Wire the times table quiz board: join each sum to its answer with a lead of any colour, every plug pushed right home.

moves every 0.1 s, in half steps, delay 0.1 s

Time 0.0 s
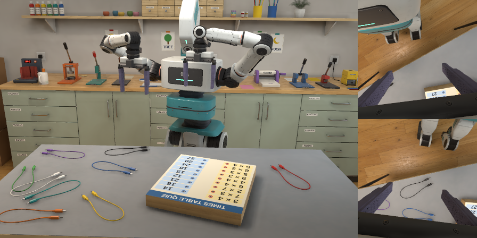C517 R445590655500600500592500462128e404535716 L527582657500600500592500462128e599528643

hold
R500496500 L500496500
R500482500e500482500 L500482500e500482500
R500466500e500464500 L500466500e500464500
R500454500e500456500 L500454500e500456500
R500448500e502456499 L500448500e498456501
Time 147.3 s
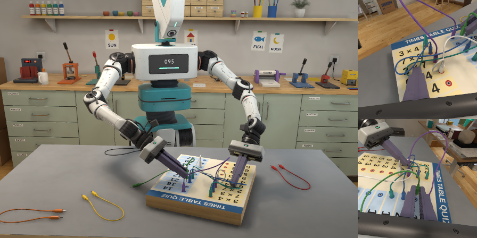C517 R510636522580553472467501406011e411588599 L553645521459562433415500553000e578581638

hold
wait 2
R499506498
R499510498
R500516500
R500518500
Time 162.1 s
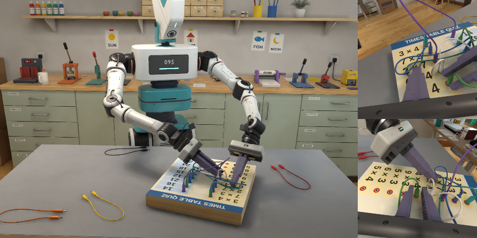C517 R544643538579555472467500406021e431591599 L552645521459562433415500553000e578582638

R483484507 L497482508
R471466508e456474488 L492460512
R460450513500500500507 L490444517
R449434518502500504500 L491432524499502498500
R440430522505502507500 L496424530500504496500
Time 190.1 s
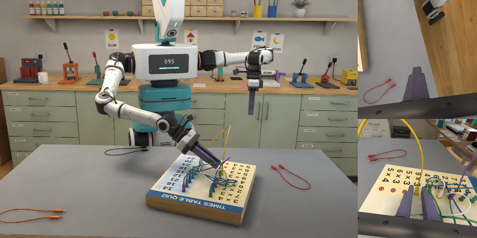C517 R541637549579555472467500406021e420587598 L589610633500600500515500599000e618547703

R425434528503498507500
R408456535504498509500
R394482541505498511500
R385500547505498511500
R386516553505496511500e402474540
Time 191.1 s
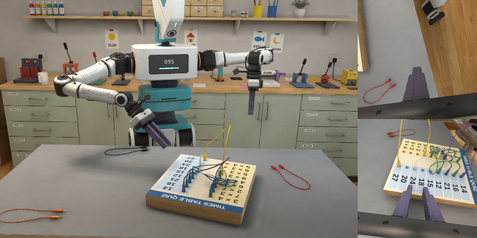C517 R485629575567570477469499405028e367570618 L589610633500600500515500599000e618548703

R395532569505496511500
R395532569505498511500
R396530571505498511500
R395530569505496511500
R392530564505496511500
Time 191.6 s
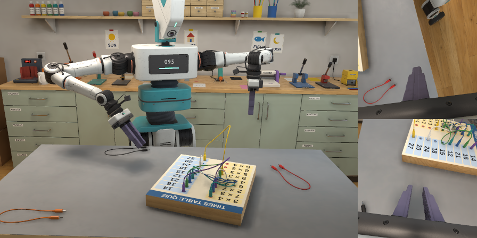C517 R459636592561577480471499404028e353561637 L589610633500600500515500599000e618548703

R391530560505498511500
R392530562505498511500e485442587
R395528565505498511500e493448586
R408526564504498509500
R422524562503498507500
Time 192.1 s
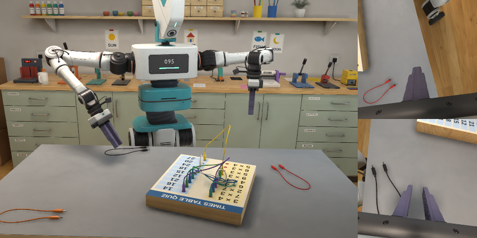C517 R426644612553584485472500404028e348542666 L589610633500600500515500599000e618548703

R445516545
R465510526
R482506510501498502500
hold
hold
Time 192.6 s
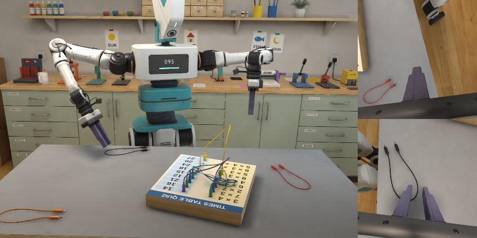C517 R416647621551585486473500404028e349538673 L589610633500600500515500599000e618547703

hold
R515518494
R525536487500498500500
R521544489
R511542495
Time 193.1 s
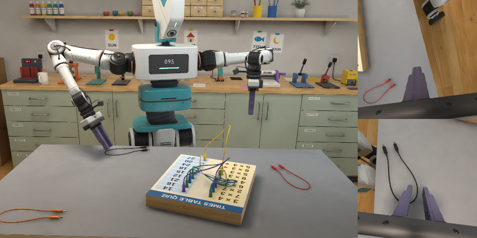C517 R418651619551585487474500403028e348541667 L589610633500600500515500599000e618547703

R504532500
R500520500
R497510499
hold
R498506501500500500473
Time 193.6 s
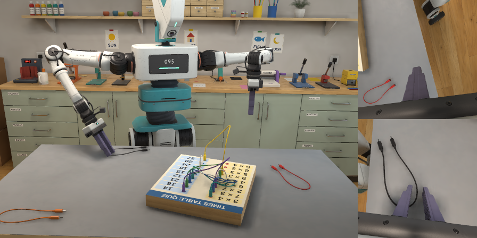C517 R420658619551585487474500403028e348545660 L589610634500600500516500599000e618547703

hold
hold
hold
hold
hold
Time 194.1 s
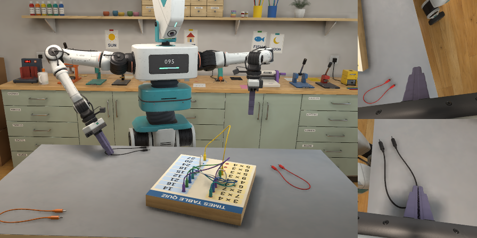C517 R420658620551585487474500403001e348545661 L589610634500600500515500599000e618547703

hold
hold
R500490485499502503500
R503474471500504504500
R514458451503506507500
R520452426506510508500
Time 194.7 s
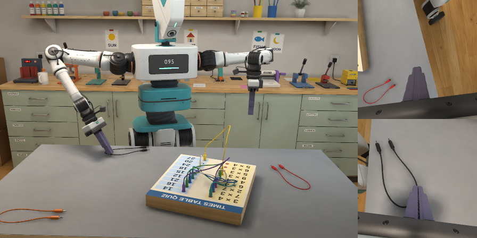C517 R420656616549586486473500404001e348544661 L589610633500600500515500599000e618548703

R527468401507514510500
R531486384506518513500
R532496377506518513500
R531500376504518514500
R532504377504518514500e548554399
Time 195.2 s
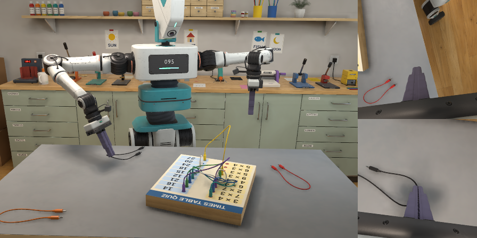C517 R428649585537592486459503409001e353560638 L589610633500600500515500599000e618547703

R531512384504518514500e558540401
R525528402500516511500e559536418
R520542424499512509500
R511542454
R503532477499502503500
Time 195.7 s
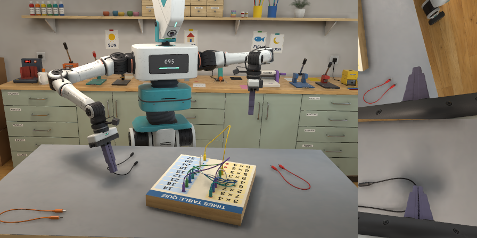C517 R435654560526595485447501415001e365569620 L589610633500600500516500599000e618547703

R501518493
hold
hold
R498502501
R498502501500500500527
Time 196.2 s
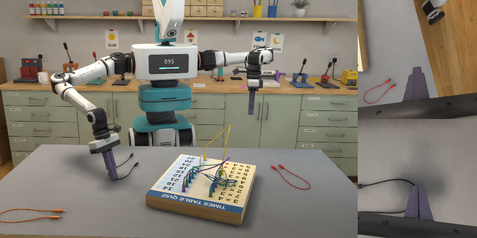C517 R436658557525596484446500416001e368571617 L589610633500600500515500599000e618547703

hold
hold
hold
hold
hold
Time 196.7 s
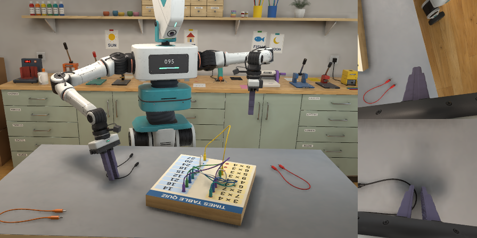C517 R436659557525596484446500416028e368571617 L589610633500600500515500599000e618547703

hold
hold
R501488502 L484500489498494501500
R502476506 L466500477495486504500
R502466519506506499500 L442500462492476506500
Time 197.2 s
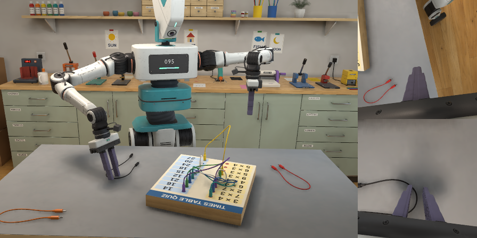C517 R436657558525596484446500416028e368570618 L587610632500600499512501599000e618547702

R503462538515514500500 L422500446490468507500
R508470555524526501500 L409500439488462507500
R509484568534538503500 L403500437487460510500
R510492574540544507500 L403498435486458513500e482476427
R512494573543544508500 L402498433487458514500e473472422
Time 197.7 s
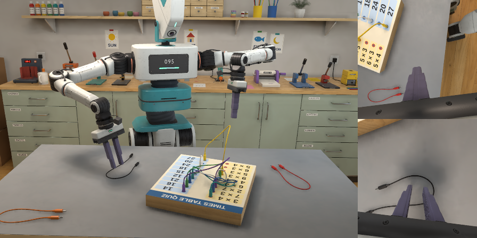C517 R438649573521598502425517436028e367568618 L561610615494599487474511596000e614541681

R512496573542546512500 L402498433487460516500
R510498574541546515500 L404500433487460516500
R510498574540546518500 L409502426487460516500
R510496574542546521500 L419504417488460518500
R511496576541544524500 L430506408489460520500e456500432
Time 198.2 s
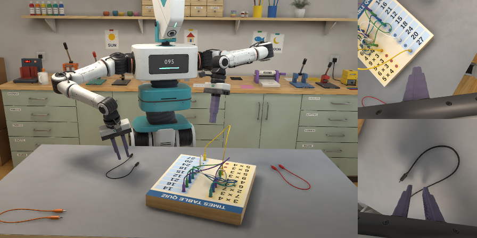C517 R441648594514593533403520484028e371570614 L535610596487596473439514578000e604538658

R511498576537542525500 L438508401489462520500
R511496576532536523500 L442510396489464520500
R510496574526528519500 L447514397492464521500
R508498560514516513500e501496497 L455522404493470518500
R506498539507506506500e498498501 L461530414493476514500
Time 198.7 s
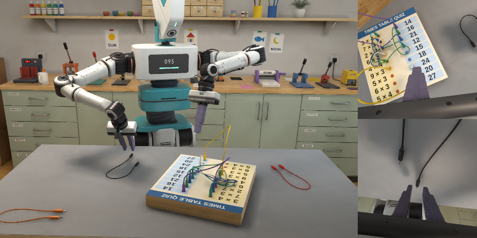C517 R444647612510585552401502515028e373572612 L520614572482591463416505554000e592540644

R503498516503502501500e497502503 L470542426493484509500
R501500506 L476550434496490506500
R500500500 L481554441497494503500
L486550447496496502500
L492538460496496502500
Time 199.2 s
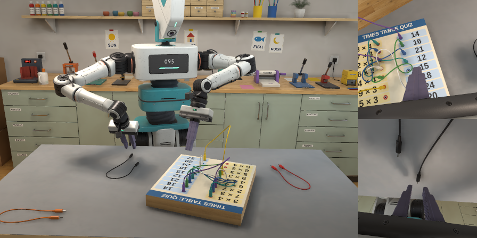C517 R444647616509584554401500517028e373572613 L512626553480589458410500544000e579550633

L495524474
L499512487
hold
hold
L502500499
R500504500 L501504497
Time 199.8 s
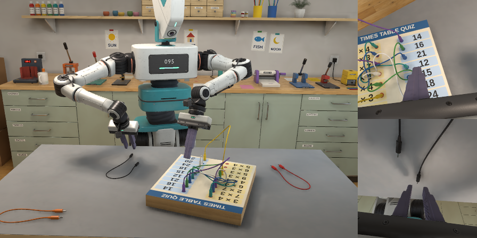C517 R444647616509584554401500517028e373572613 L510631549480588457410500543000e575555631

R500522500 L500522500
R500540500 L500542500
R500544500 L502556499
R500540500 L502558499
R500530500 L500546500
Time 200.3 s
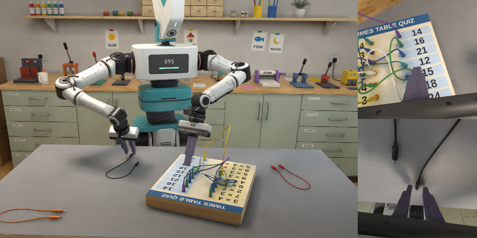C517 R444655616509584554401500517028e374575612 L511641548480588457410500543000e574559630

R502520499500502500472 L500528500
R500510500 L504514498
L512504497e502496499
L523502492
L532502488500498500500
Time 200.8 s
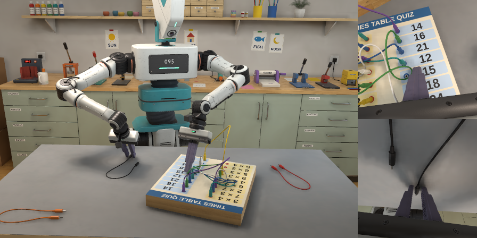C517 R444658615509584554402500518012e375577612 L512646548480588457410500543000e573562630

L538502486
L539502485
L539502485
L538502486
L536502487
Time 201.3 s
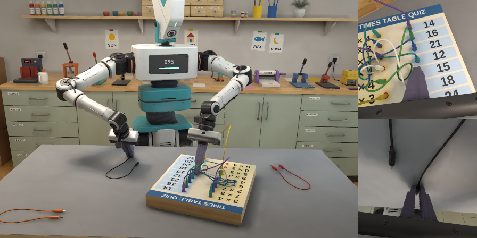C517 R444658615509584554402500518011e375577612 L521646545479588457409499542000e576563632

L536502487
L528502490
L518502492
hold
L506502498
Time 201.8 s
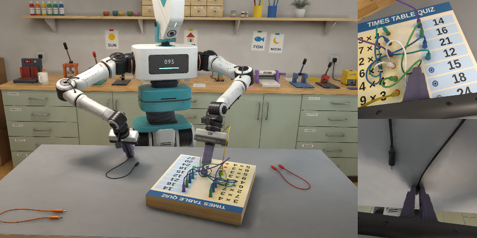C517 R444658615510584554402500518011e375577612 L528646543480588457409500542000e578564633

hold
hold
hold
R499490494497498497500
R497472482494494492500
R490452456488488483500
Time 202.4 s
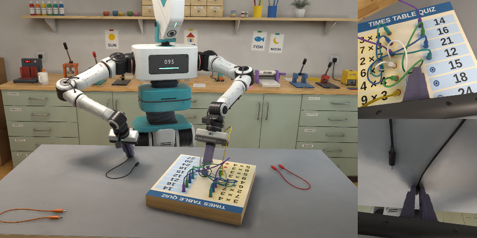C517 R444658615510584553401501517011e375576612 L528646542480588457409500542000e578564633

R484442433482484473500
R479450411475478467500
R478462394469476463500
R491470388466474462500e485478511
R510472391465472465500
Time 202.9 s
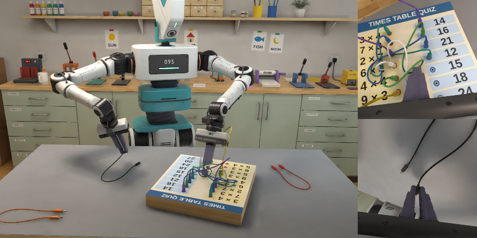C517 R440645595525589539404528497011e368569617 L528646542480588456409500542000e578564633

R541474404462472466500
R570474420460474467500
R592474436459474470500
R608476452460474472500
R613478460458476472500
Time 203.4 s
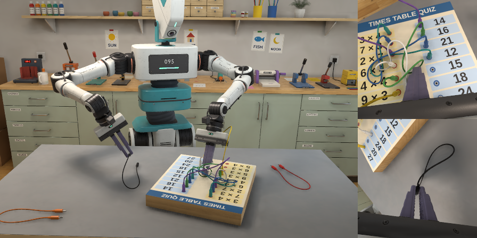C517 R453637570546587516422548460011e371569614 L528646542480588457409500542000e578564633

R614476462456476473500
R614476462454476474500
R615478464452478475500
R615476464451480477500
R614478462450482480500
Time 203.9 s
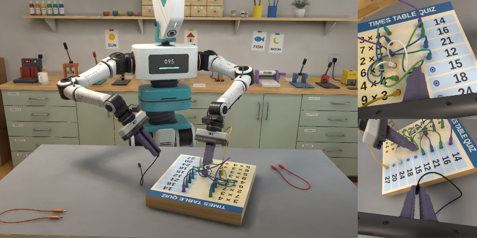C517 R484631559565576494447539425011e380575608 L528646542480588457409500542000e578564633

R610488462451482482500e553524477
R605500466452484484500
R588522471459488485500
R565542479469492489500
R538542486482496494500
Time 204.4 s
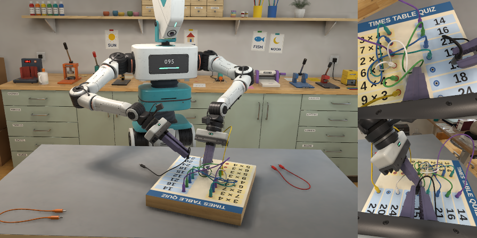C517 R515631549579556475466505406011e398586602 L528646542480588457409500542000e578564633

R518534492493500499500
R507520497
R502508499
hold
hold
